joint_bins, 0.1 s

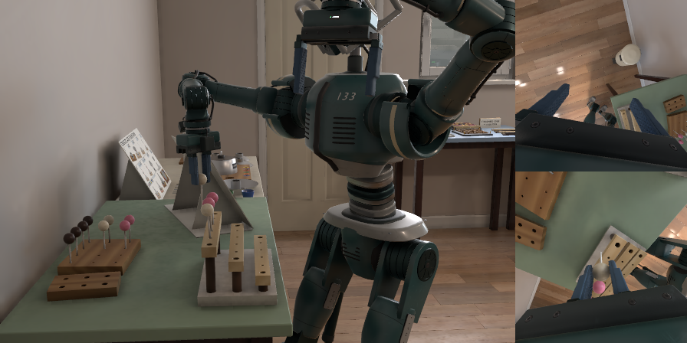R joints 110 63 -104 127 -79 86 -36, 354 -229 244, 0 4 -100, -99 -16 0, 28. L joints 152 50 -124 84 -65 103 -129, 451 352 508, 20 8 -98, 42 -91 1, 110. Torso joints 436. Base. Camera 1102 1010 567, -59 -78 -21, -80 60 -2

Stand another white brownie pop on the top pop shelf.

127 126 128 133 127 126 134 62 128 128 128 128 128 128 128 255 128 128 128 128
